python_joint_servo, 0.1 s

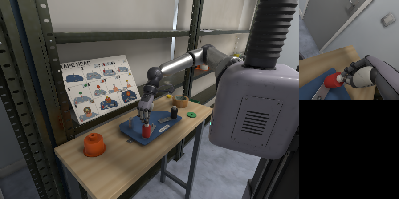R joints 114 70 55 126 -65 -46 -46, 371 -109 1002, 1 0 -100, 8 100 0, 0, tips 13 36 104, 20 43 105, 5 43 105, -8 35 51. Torso joints 846. Base. Camera 148 439 1370, 33 -85 -41, -93 -37 2
arm.servo_j([1.996, 1.227, 0.955, 2.200, -1.127, -0.800, -0.796])
arm.gripper.move(0.000)
arm.move_thumb(0.013, 0.036, 0.104)
arm.move_index(0.020, 0.043, 0.105)
arm.move_middle(0.005, 0.043, 0.105)
arm.move_ring(-0.008, 0.035, 0.051)
torso.move(0.846)
base.move(0.000, 0.000, 0.000)

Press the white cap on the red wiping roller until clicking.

arm.servo_j([1.973, 1.213, 0.942, 2.188, -1.136, -0.775, -0.808])
arm.gripper.move(0.001)
arm.move_thumb(0.013, 0.041, 0.102)
arm.move_index(0.019, 0.041, 0.105)
arm.move_middle(0.005, 0.041, 0.105)
arm.move_ring(-0.008, 0.035, 0.050)
